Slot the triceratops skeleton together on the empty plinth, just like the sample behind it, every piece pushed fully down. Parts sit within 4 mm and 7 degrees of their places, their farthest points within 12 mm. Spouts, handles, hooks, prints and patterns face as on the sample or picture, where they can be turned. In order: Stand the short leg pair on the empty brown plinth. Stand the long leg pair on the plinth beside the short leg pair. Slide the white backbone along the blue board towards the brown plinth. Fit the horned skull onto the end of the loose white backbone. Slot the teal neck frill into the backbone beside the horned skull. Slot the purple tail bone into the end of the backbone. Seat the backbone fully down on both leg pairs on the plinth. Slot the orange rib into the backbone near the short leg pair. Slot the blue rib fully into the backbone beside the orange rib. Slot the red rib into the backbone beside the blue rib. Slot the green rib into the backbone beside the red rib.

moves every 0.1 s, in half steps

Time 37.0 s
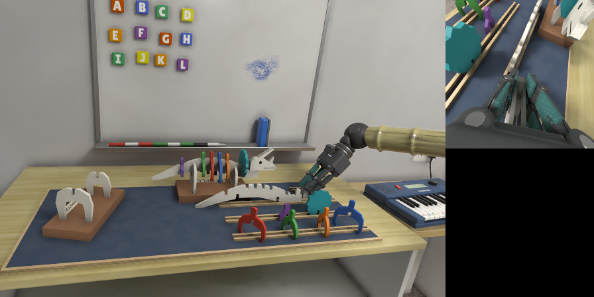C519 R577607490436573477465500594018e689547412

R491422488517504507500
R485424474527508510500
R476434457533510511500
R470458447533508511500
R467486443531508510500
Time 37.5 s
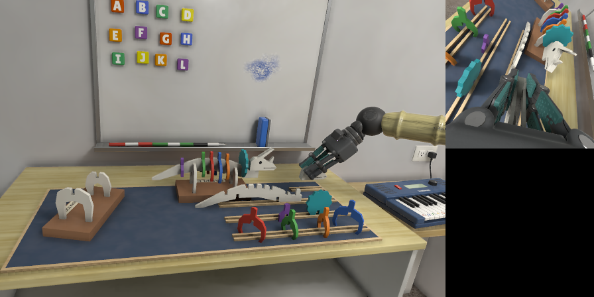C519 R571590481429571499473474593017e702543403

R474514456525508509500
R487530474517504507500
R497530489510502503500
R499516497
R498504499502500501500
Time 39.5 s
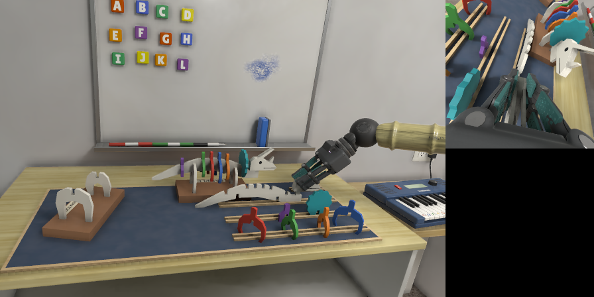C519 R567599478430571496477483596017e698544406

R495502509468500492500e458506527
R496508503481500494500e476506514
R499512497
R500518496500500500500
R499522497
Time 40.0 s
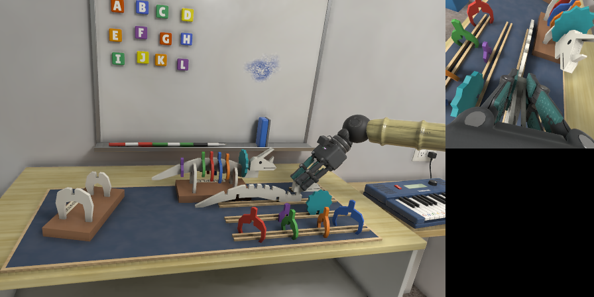C519 R566599479433572485477499597018e693544409

R499528497
R497532496
R496528498
R499524497
R497520496
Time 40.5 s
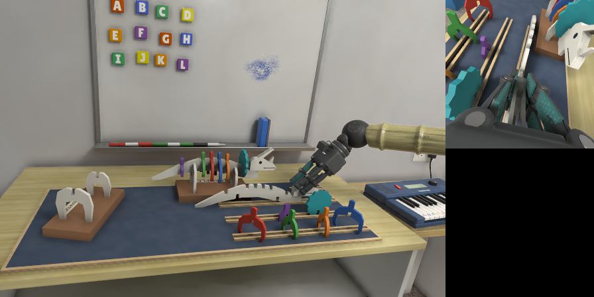C519 R566603480432572485477498597017e693546409

R497518496
R497510496
R497502496
R497500496
hold
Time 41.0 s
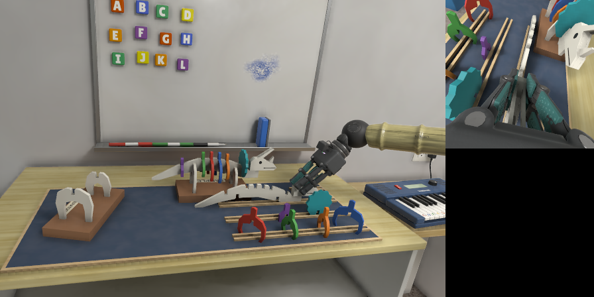C519 R566603479433572485477499597017e693545409

hold
hold
R500500500500500500515
hold
hold
hold
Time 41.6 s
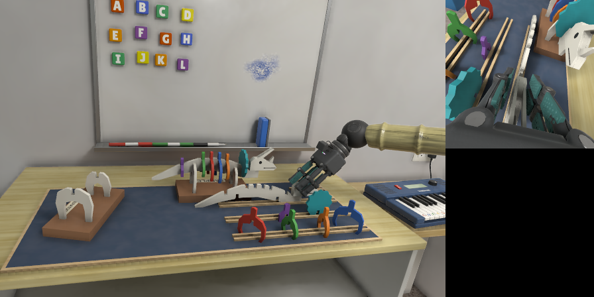C519 R566603479433572485477499597033e693545409

R499488497
R499468497
R498450499
R498438499
R503430495
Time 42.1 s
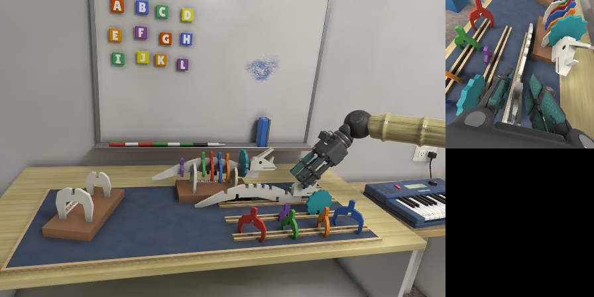C519 R566594479433572485477499597033e694542409

R511426488499500497500
R528432474
R546448457500500496500
R559470446
R560490444499498497500
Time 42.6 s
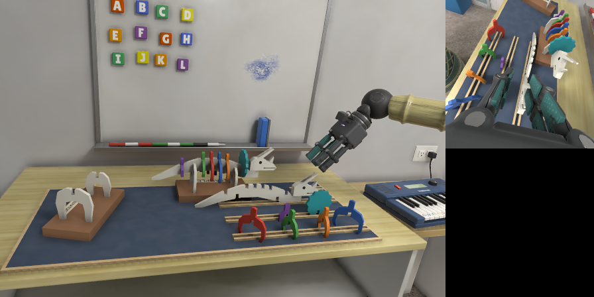C519 R576578471435574486477499597033e704539401

R547508451499498497500
R526520464
R511522479
hold
R501502498
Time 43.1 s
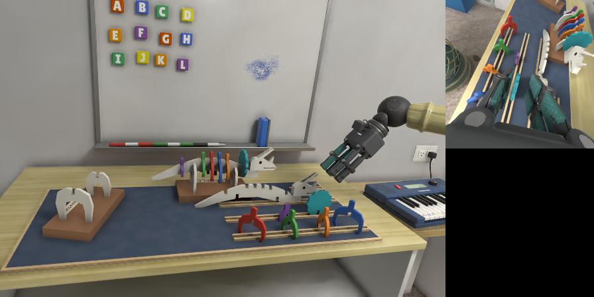C519 R583582462435575485477499597033e712541395

hold
hold
R492514498
R485532494
R481546494
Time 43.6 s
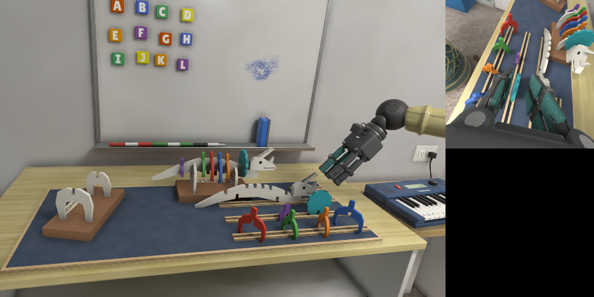C519 R583584462436575485477500597033e712542396

R481554494501500498500
R481552494
R482544495
R487536495
R491528495
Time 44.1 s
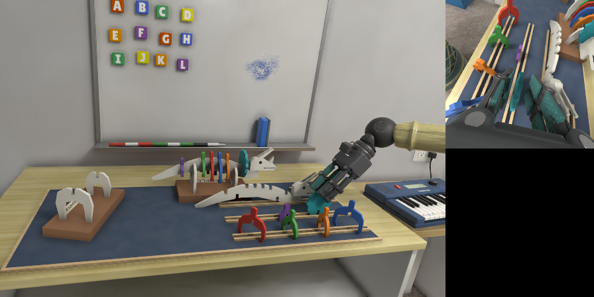C519 R577599461436575485476500597033e709544398

R495514497
R496502498
hold
hold
R498500499500500500467
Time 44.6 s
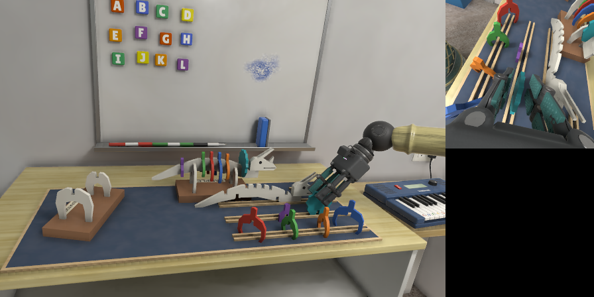C519 R577600461436575485477499597033e708544398

hold
hold
hold
R501494498
R500476500
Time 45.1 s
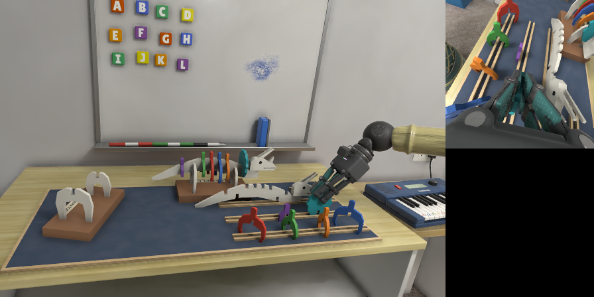C519 R577600461436575485476499597008e708544398

R497456501500504500500
R491452504500514500500
R485460508500524500500
R483470511500532500500e508498493
R483476511500536500500
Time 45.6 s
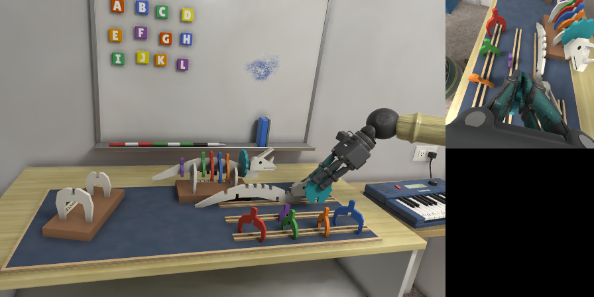C519 R574590463435575496493500600008e710541397

R483478511500536500500
R480476512500536500500
R479478514500538500500
R479480514500538500500
R479480514502536501500
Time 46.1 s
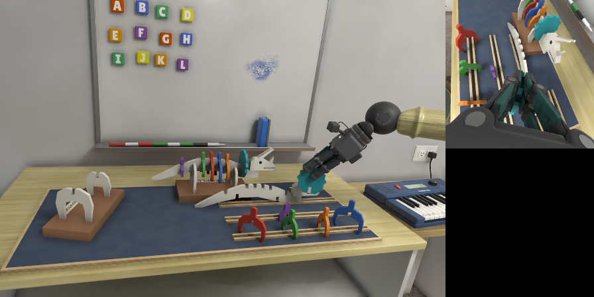C519 R569584467437575518528501596008e709538397

R478482511501536498500
R477480513501536498500
R477480513500536500500
R477484513500538500500e474488518
R478484515500538500500e468488521
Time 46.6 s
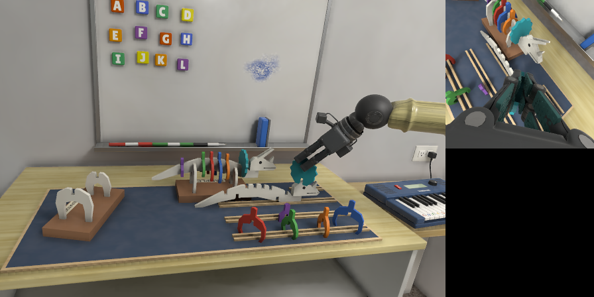C519 R563579470447576538559500581008e703533401

R476488514500536500500e462482523
R474492513500536500500e458474523
R474498513500538500500e454478525
R476506514500538500500
R482516513501536498500
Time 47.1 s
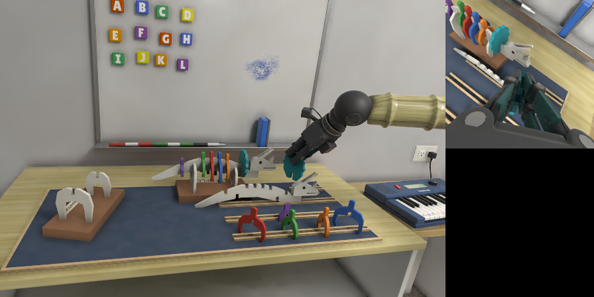C519 R556578475463576554583501555008e691528408

R486522508501536498500
R490524506502536501500
R494526503502532501500
R497528501500526500500
R498528499500518500500
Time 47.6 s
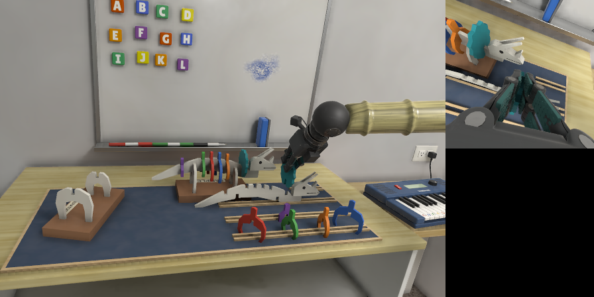C519 R554586477481575563596501527008e680526413

R500518500
hold
R499498497498500499500
hold
R498498499
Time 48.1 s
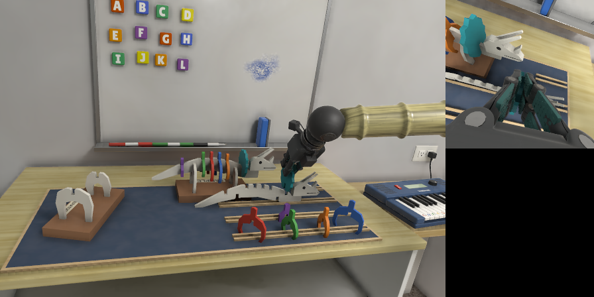C519 R554588477484576563597501524008e679527414

hold
hold
R500498500
hold
R501498498
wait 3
R503500504501502498500
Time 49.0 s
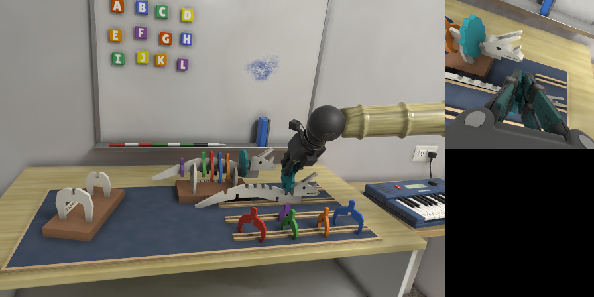C519 R554588477484576563597501524008e679526414

R506502506
hold
R501504498
R498506499
R498506499
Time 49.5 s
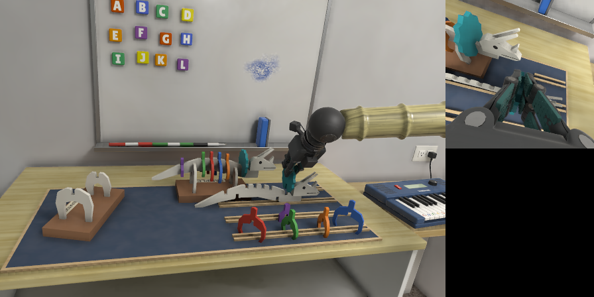C519 R555589477485576563597500523008e679527414

R500508500
R501512498
R499516497
R498520499
R498522499
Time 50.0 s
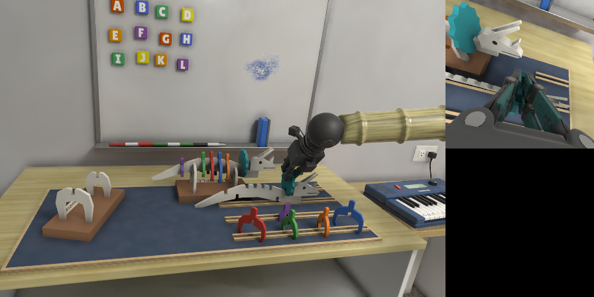C519 R555592477485576563597500523008e678528415

R501526498
R501526498
R500524500
R498524499500500500500
R499522497
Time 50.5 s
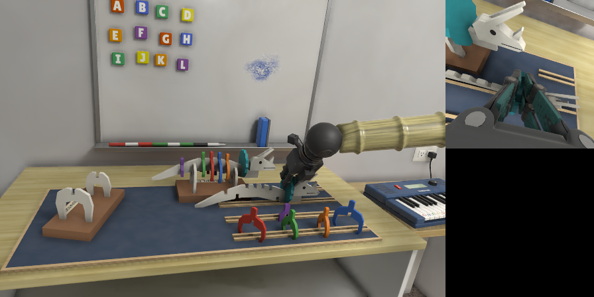C519 R555598477484575564597500523008e678530415

R500524500
R500522500e499512502
R500510500e499512502
R500500500e500502500
R498498499
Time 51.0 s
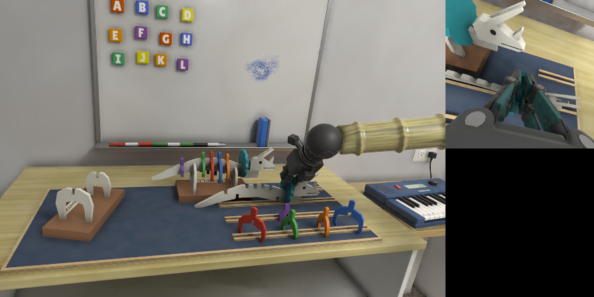C519 R555598478484575564597501523008e678531415

hold
R499498497
hold
R501498498500500500510
R501498498500500500505
hold
